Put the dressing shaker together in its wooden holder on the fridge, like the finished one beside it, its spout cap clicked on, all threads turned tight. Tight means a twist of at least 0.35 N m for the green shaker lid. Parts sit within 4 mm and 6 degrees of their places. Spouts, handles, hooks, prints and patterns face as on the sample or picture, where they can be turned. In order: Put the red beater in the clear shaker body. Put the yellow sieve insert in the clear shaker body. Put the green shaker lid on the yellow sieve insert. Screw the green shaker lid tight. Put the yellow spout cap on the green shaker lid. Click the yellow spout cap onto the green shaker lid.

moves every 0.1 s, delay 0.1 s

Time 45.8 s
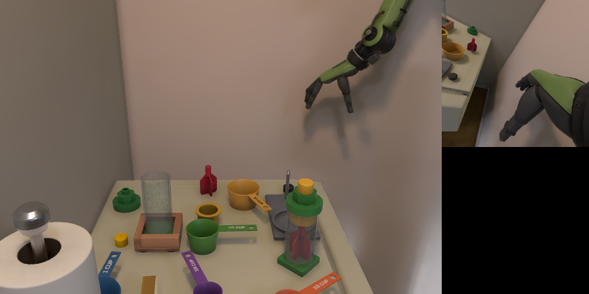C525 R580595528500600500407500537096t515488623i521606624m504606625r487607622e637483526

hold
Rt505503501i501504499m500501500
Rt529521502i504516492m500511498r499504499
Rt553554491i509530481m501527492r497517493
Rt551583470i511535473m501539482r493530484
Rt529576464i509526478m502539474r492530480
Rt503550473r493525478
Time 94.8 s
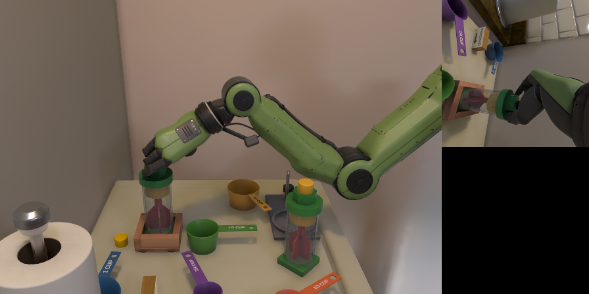C525 R470595432447573543437500422024t515519625i515573626m506543574r490540566e568599436

R494496503473531478500t502519495i502481495m500500497
R496497503471537482500t502521495i502480495m500500497r500500497
R497497504471540486500m500500497r500500497
R498498504471541492500m500500497
R500499505471542497500m500500497r500500497
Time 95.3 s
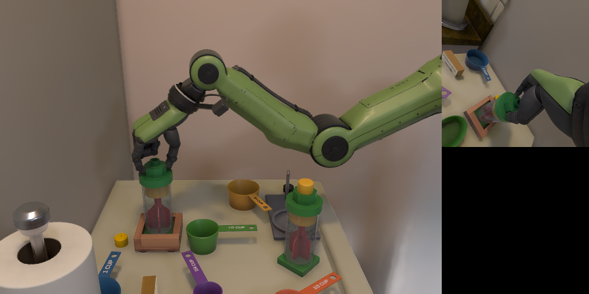C525 R469595433495599515405500469021t514521624i516572625m506543570r490540561e556583440

R502499505470542501500
R503500504469541505500t505520495m500500497r500501497
R504501503468538511500
R506502503468534516500
R506503502470528519500m500501498r500501499
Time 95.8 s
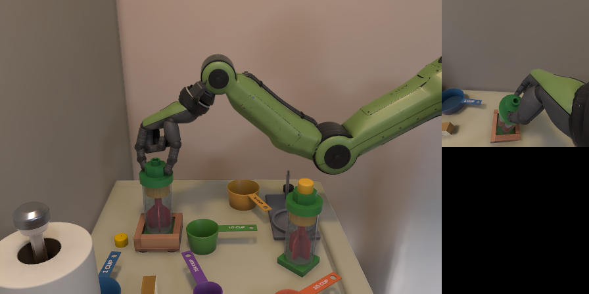C525 R469595434477589460412499548021t514521624i516572625m506543565r490541557e565597445

R505503502475520518500
R503501501485511511500
Rm500501499r500501499
hold
hold
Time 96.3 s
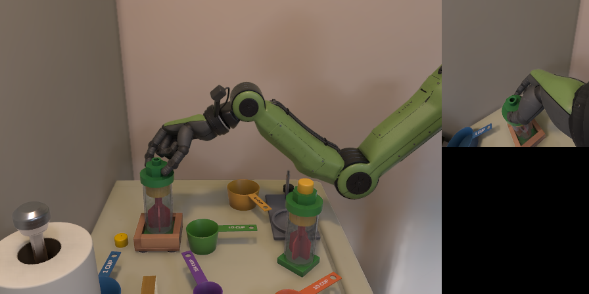C525 R470595434450567446427501568022t514521624i516572625m506544563r490543556e573606446

R500499499500500501500t506520496
hold
Rt503510498i501490498
R500499499500500500500t499500500i500500501
R500498498505497496500t499499500i500502500
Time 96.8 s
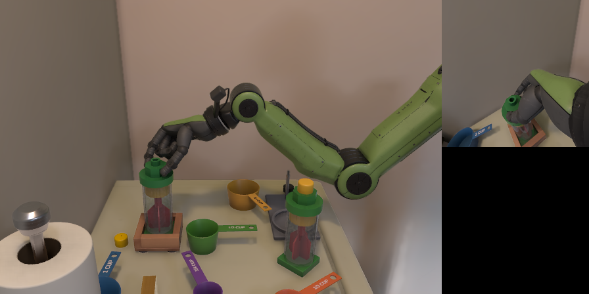C525 R470595434449567446427500568023t515521624i516572625m506545563r490543556e573606445

R498497498512491489500t499497500i500503500
R496497497521483484500t500497499i500503499
R495497496529473482500t500493500i500506500m500499503r500499502
R495497496533466483500t501494500i500505500m500500506r500498506
R496497496533461488500t501496500m500500506r500498508
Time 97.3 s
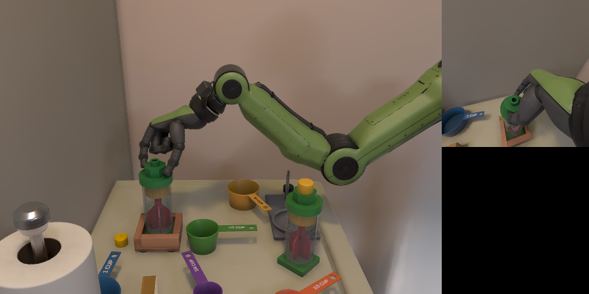C525 R469595433482592464409499542031t514515624i515579626m506544564r490542557e560590444

R498498495532458494500m500500506r500498506
R500500495531457499500m500499505r500499504
R502500495530457504500m500499504r500500503
R503501495530457509500m500500503
R504502495530459514500
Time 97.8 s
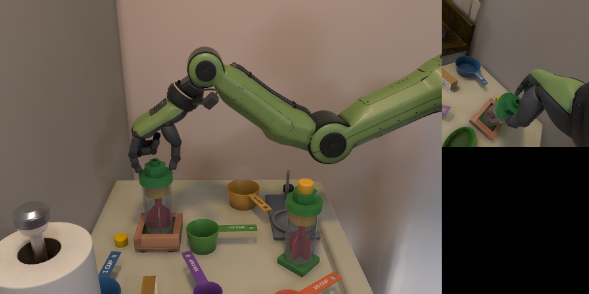C525 R469594433493598516406499467034t514513624i515581626m506543573r490540565e557584440

R505503496530462520500
R506504498528469523500
R506504499523478522500
R504502499515487516500
R501501500507494508500
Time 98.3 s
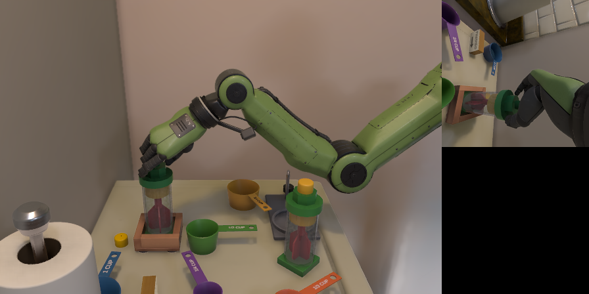C525 R470595432444571543439500421034t514513624i515581626m506544574r490540566e569601436

hold
hold
hold
R501500500
Rt501505501i500496500
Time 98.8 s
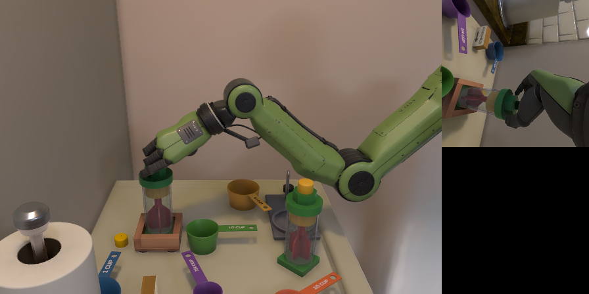C525 R470595432440567544441500419034t514513624i515581626m506544574r490540566e570601435

Rt501507501i500492500
Rt501506500i500495500m500500499r500500499
R500500500499500499500t500502500m500500501r500499500
R499500500498502498500t500504500i500495500m500500501
R497498501492507490500m500500501r500500501
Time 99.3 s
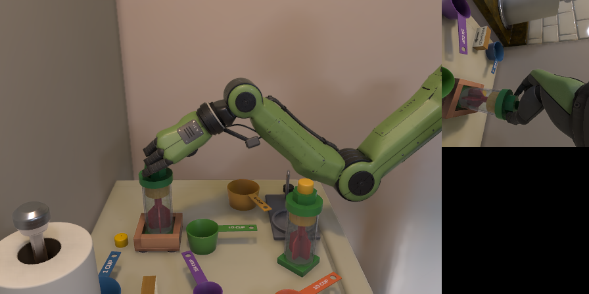C525 R470595432442569544440500420025t515519625i515574626m506544574r490540566e569601436

R496497501484514482500t500501500
R494497502477523478500t501507498i501493498m500500499r500501499
R494497503473531478500t501515496i501486496m500500497r500500497
R496497504471537482500t502521495i502481495
R497497504471540487500m500500497r500500497
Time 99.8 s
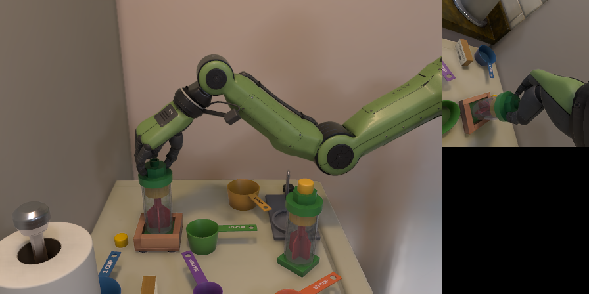C525 R469595433483595528414500449022t514521624i515572625m506544573r490540564e559588438

R498498504471541492500i503481495m500500497r500500497
R500499505471542496500m500500497r500500497
R502500505470542501500t504520495m500500497r500500497
R503501505469541506500
R504502504468538511500i501481495m500500497r500501497
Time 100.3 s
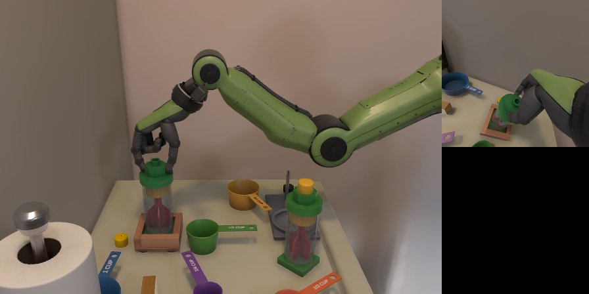C525 R469595433491596474405499530022t514521624i516572625m506544568r490540560e559588444

R505503503468535516500
R506503502470528518500
R505503502475520518500m500500497r500501498
R503502501485511512500
hold
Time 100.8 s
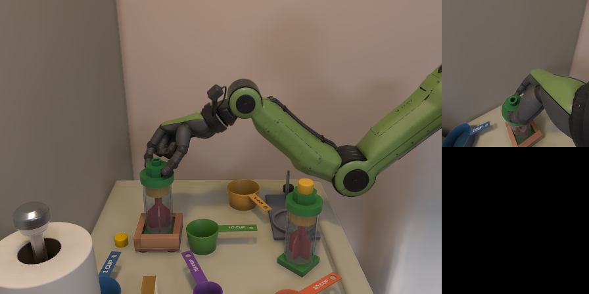C525 R470595434450568446427500568022t514521624i515572625m506544564r490542556e573606446

Rm500501499r500501499
hold
R500500499
Rt503515497i502485497
Rt501505499i500495499
R500500499501499499500t500499500i500501500
R498499498508494493500t500498500i500502500
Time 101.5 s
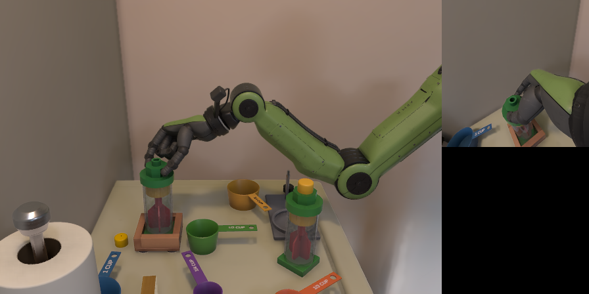C525 R470595434450567446427500568023t514521624i515572625m506545563r490543555e574606446

R496498498517487486500t500497500i500503500
R495496497526478482500t500496500i500504500
R495496496531469482500t500494500i500506500m500499505r500498505
R496496495533463486500m500500506r500497506
R497498495532459491500m500500506r500497507
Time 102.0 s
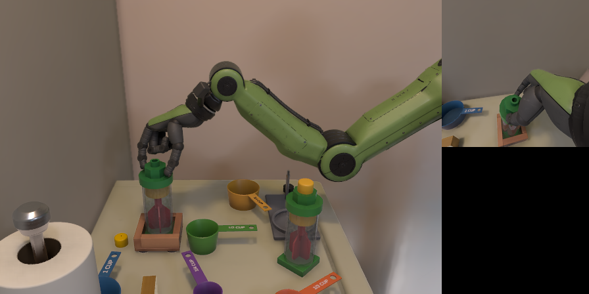C525 R469595433487594469407500536032t514515624i515579625m506544565r490542558e559588444

R499499495531458496500m500500506r500499506
R500499495530457501500m500499505
R502500495530456507500r500501503
R504501495530457512500t501500500m500500502
R505503496530461517500
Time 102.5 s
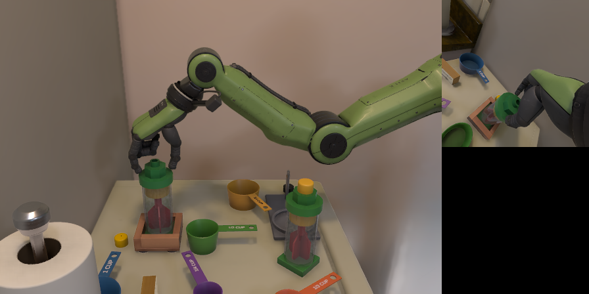C525 R469595433494598516406500467034t514513624i515581625m506543573r490540565e556583440

R506504497529465522500
R506504498525473523500
R505503499520482520500
R502502500511491512500
R500501500504497505500
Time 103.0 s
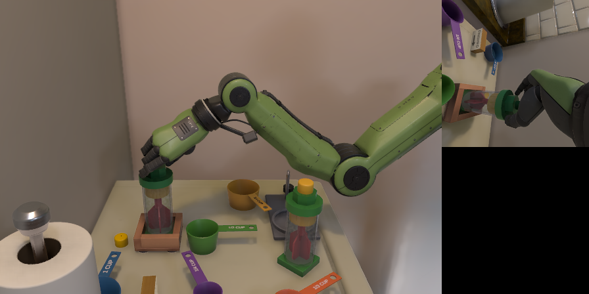C525 R470595432444571543438500421034t515513624i515581625m506544574r490541566e569600436

hold
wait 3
R501500501
hold
hold
hold
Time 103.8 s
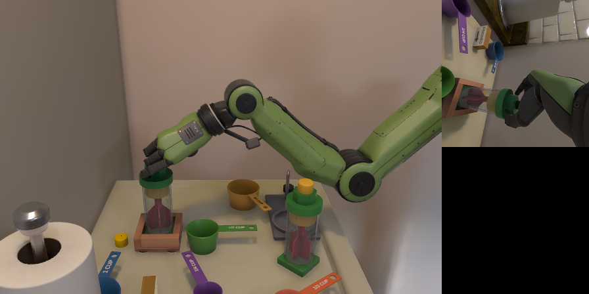C525 R470595432440567544440500420034t515513624i515581625m506544574r490541566e570602436

R500500500500500499500t500509500i500491500
Rt500503500i500497500
Rt500509499i501491499m500500498r500500498
R500499500498501498500t500503500i500495500m500500501r500499500
R498498501492507491500i500496500m500500501
R496497502484514483500i500498500m500500501r500500501
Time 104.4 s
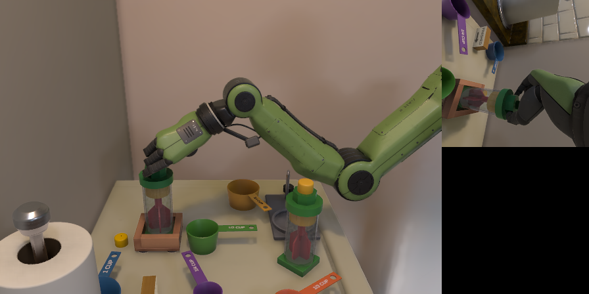C525 R470595432446573543437500422024t515520624i515574625m506544574r490540566e568599436

R494497503477524478500t501509498i501491498m500500498r500501498
R494497503472531477500t502517496i502484496m500500497r500500497
R495497503471537481500t502519496i502482496m500500497r500500497
R497498504471540487500t502520496i502481496m500500497r500500497
R498498504471541492500m500500497r500500497
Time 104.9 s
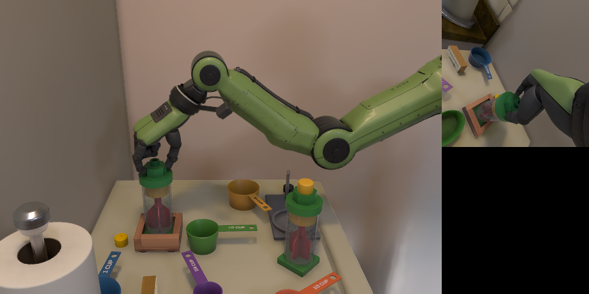C525 R469595433495599515405500470022t515522624i515573625m506544571r490540562e556583441

R500499505471542497500m500500497r500500497
R501500505470542501500i503480495m500500497r500500497
R503501504469541506500
R504502503468538511500m500500497r500501497
R506503504468535516500
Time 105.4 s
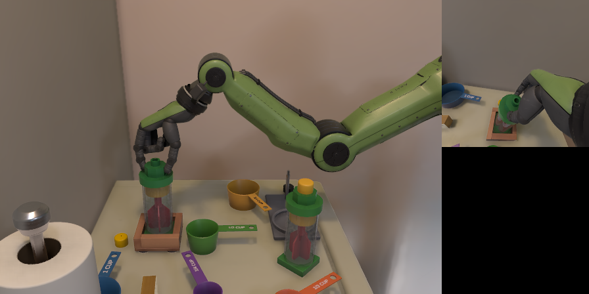C525 R469595434482592464410499543021t514522624i515573625m506544567r490541558e562592444

R506504503470528518500m500500497
R505504502475520518500r500501499
R502502500485510512500
R500501499m500501499r500502499
hold
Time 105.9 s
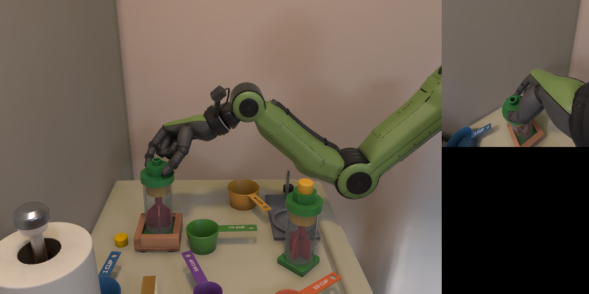C525 R470595434449567446427500569021t514522624i516573625m506544564r490542556e574606446

R500500499500500500500
hold
Rt503514497i501485497
Rt501505499i500495499
R499500499501499499500t500499500i500501500
R498499499508494493500t500498500i501502500
R497497498517487486500t500497500i501503500
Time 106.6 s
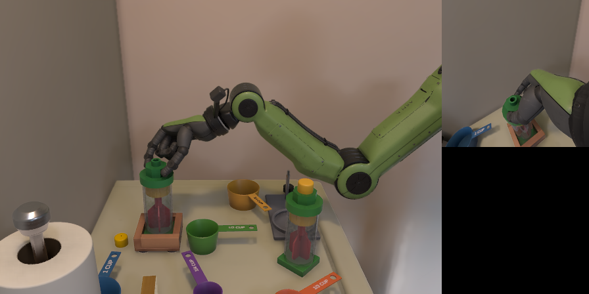C525 R470595434454572448425500566025t514520624i515575625m506545563r490543556e572604445

R495496497526478482500t500496500i500504500
R494496496531469482500t500493500i499506500m500499505r500498504
R495497495533463486500i499504500m500498507r500497506
R497498495532459491500m500498508r500497507
R499499496531458496500t501499500m500500506r500499506
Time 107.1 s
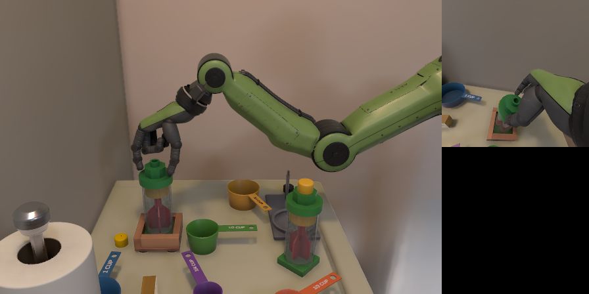C525 R469595433497599484401500514034t514513624i515581625m506543570r490540561e557585443

R501499495531457501500m500501504r500500505
R502500495530456507500
R504501495530458512500
R505503496530461517500m500500501
R506504497530465521500
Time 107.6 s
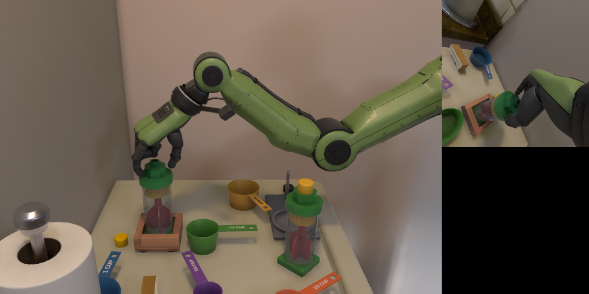C525 R469595433475591533420499441034t515513624i515581625m506544574r490540566e560589438

R506504498526473523500
R505503499520482520500
R503502500511491512500
hold
R499500500
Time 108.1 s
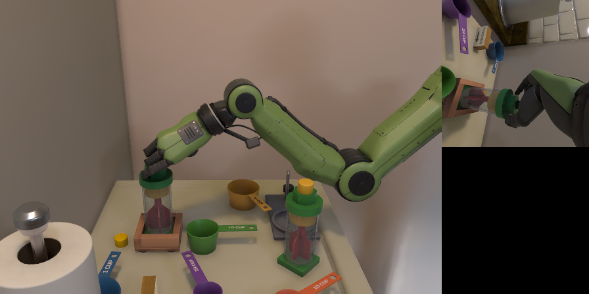C525 R470595433441567544440500420034t515513624i515581625m506544574r490540566e570602436

R499500500500500500500
hold
R501500500t500504500i500496500
Rt500507500i500492500
Rt500506500i500494500m500500499r500500499
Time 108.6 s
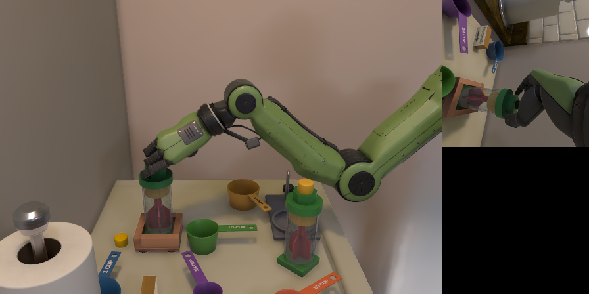C525 R470595433441567544440500420030t515516624i515577625m506544574r490540566e570602436

Rt500502500i500498500m499500500r500500501
R499500500498502498500t500503500m499500500r500500501
R498498501491507490500t500503500m500500501
R496497501484514482500t500504500
R494496502477523478500t500501500i500499500r500500499
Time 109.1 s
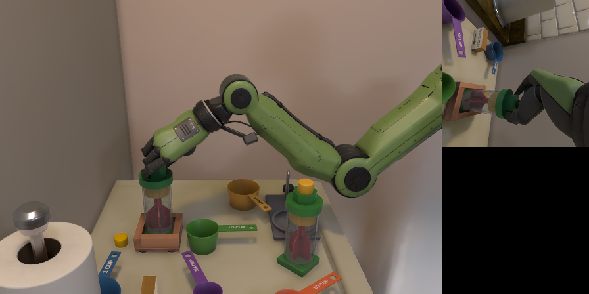C525 R470595433451576542435499424024t515520624i515576625m506543574r490540567e568599436

R494497502473531478500t500508499i501491499m500500498r500500498
R495497503471536482500t502515497i502483497m500500497r500500497
R496498504471540486500t502520495i502480495m500500497r500500497
R498498504471542492500m500500497r500500497
R500499505471542497500t503520495i502480495m500500497r500500497
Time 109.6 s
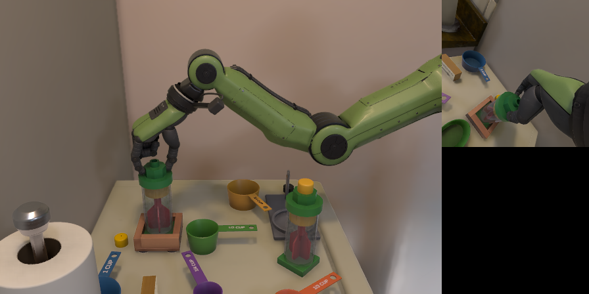C525 R469595433499600505401500484022t514522624i515573625m506544571r490540563e556583441

R502499505470542502500m500500497r500500497
R503500504469541506500m500500497r500500497
R504502504468538511500m500500497r500500497
R505503504468534515500
R505504504470528518500t509520495m500500497r500501497
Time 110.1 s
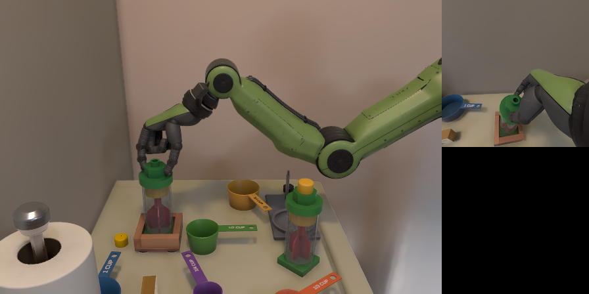C525 R469595433477589460412499548021t509523624i516574625m506544567r490540559e562593444

R504504504475521518500t512519496i501479495m500500497
R503503504485512512500t515518496
R500502504494505505500t516517497m500501498r500501499
hold
Rt518516498r500502499
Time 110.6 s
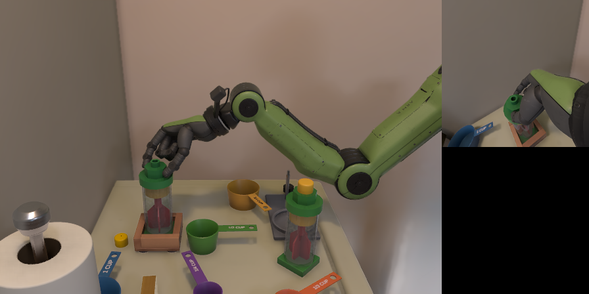C525 R470595433451568445426501567020t506526622i517577626m506545563r490542556e573606445

hold
Rt513512498i500482496
R499502506t505504500i499494499r500499500
R498502506501501500500t500499500i500501500
R497500505509496493500t500498500i500502500
R496499504518488486500t500496500i500502500
R494498501526478483500t499495500i500503500
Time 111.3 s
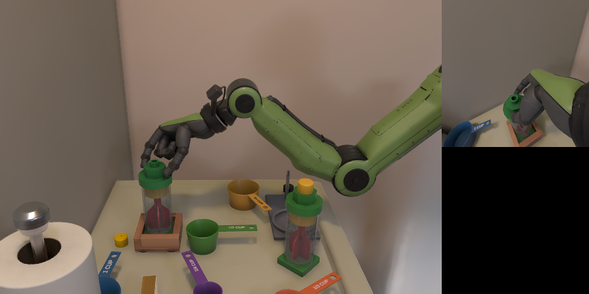C525 R470595433463579451421500561024t507523622i517580626m506545563r490542555e568601445

R494497499532469482500t503490501i499503499m500499505r500499505
R495497497534463486500t506489502i498501499m500498507r500497506
R497497496533459491500t507493502i498499499m500498508r500497507
R499499495532456497500t505498501m500500506r500499506
R500499494530457502500m500501504
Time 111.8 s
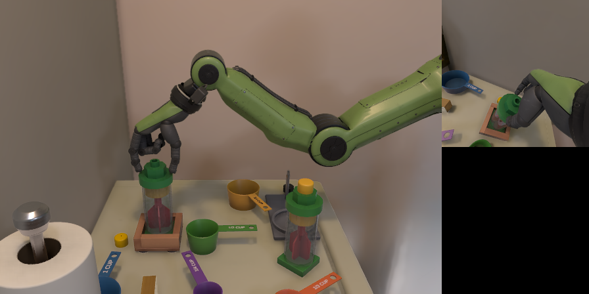C525 R469595433500600497400500496034t513512624i515581625m506542571r490539563e556583442

R501500495525463505500m500501503r500501503
R502500496520471506500t501500500
R502501498511484504500
R501500499
hold
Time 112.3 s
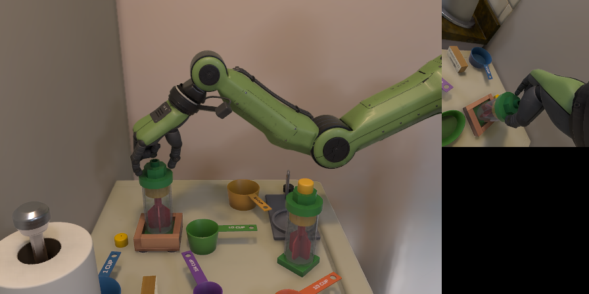C525 R469595433489596524411500455034t515513624i515581625m506543574r490540566e557584439

R500500500500500500500
hold
Rt500504500i500496500
Rt500512500i500488500
Ri500488500
Rt500507500i500492500
Rt501509498i501490498m500500499r500500499
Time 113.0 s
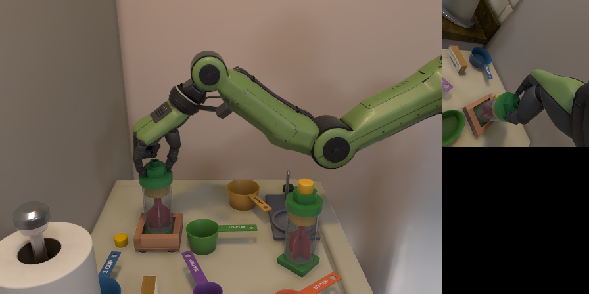C525 R469595433488596524411500455023t515520624i515573626m506543573r490540565e557584439

Rt502525493i503475492m500500497r500500497
R500500500499502500500t504539485i506462484
R499500501494509498500t504539485i506462484m500500497r500500497
R499499502489517495500t505542483i507460482m500500497r500500497
R499499504484523495500m500500497
R499499505482526496500m500500497r500500497
R499499506483526497500t512541484i505461483m500500497r500500497
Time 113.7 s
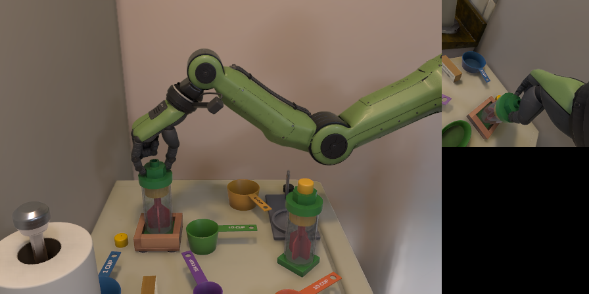C525 R469595432497599511403500475021t509522624i516571625m506544569r490540561e556583441

R500499506485522498500t517539485i505463485m500500497
R500500505491514499500t521536487i503466487m500500497r500501498
Rt524534489i502468488m500500497r500501498
Rt527532490i502471490m500501498
Rt528531491i502473491r500501499
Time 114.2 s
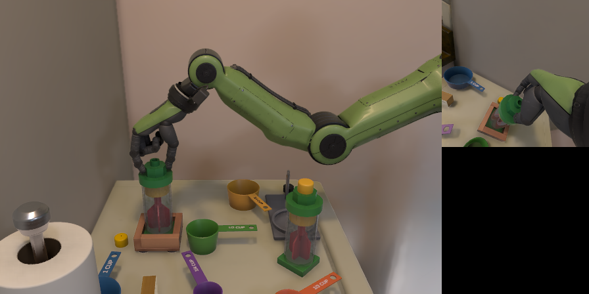C525 R469595432500600491400500504019t499523622i517570625m506544564r490541557e556583442

Rt528529492i501475492m500501499
Rt527527492r500502499
Rt517521496i500479494r500501499
Rt508507500i501493499r500499500
Rt501500500i501501500m500500501
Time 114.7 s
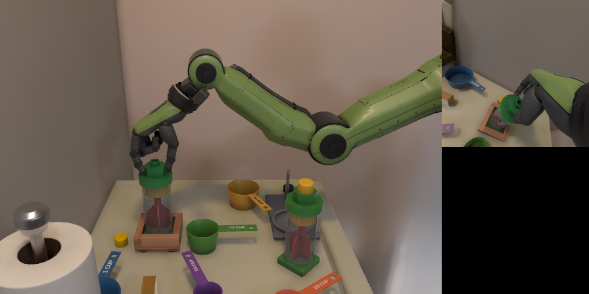C525 R469595432500600491400500504020t501522623i518571625m506545563r490543556e556583442

Rt500498500i500502500r500499501
Rt501497500i500503500
Rt502496500i500504500
Rt509487501i499512500m500499505r500499504
Rt511491502i498513500m500500506r500499505
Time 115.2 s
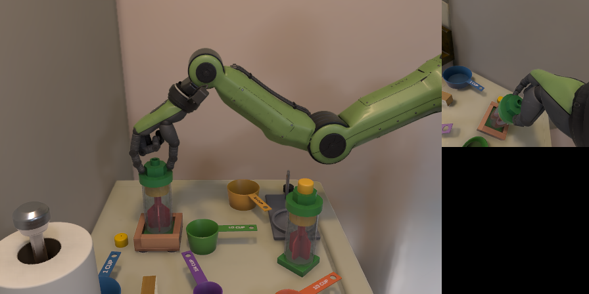C525 R469595433500600490400501506027t501518623i519576626m506545564r490542557e556583443

Rt510495501i496509499m500500506r500498506
R500499500t507500501i497500500m500500506r500500506
Rt504502500i498495500r500500504
Rm500499503
Rr500500501
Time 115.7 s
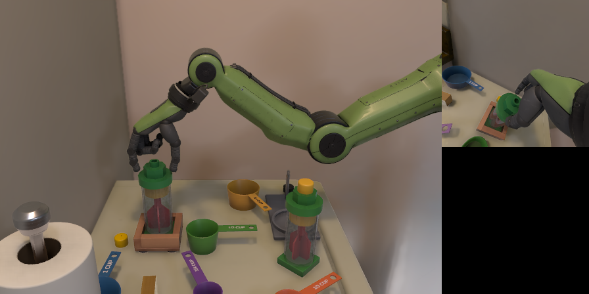C525 R469595434500600490400501506037t514512624i515583626m506544573r490540565e556583443

Rm500500501
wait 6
R500498500
R500488500
R501476502500501501500
R503466515499505506500
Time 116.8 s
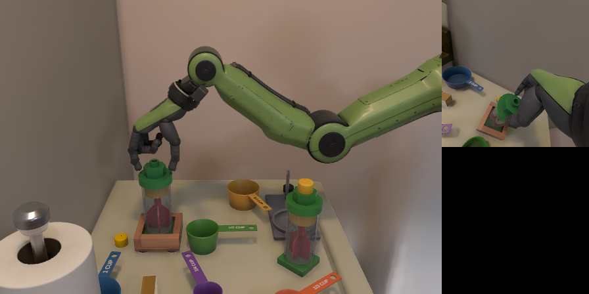C525 R469592434500600490400501506035t514513624i515581626m506544574r490540566e555581443

R506463530498510510500
R513467544498514513500
R518474552498517514500
R524480556498519514500
R528484555498519513500
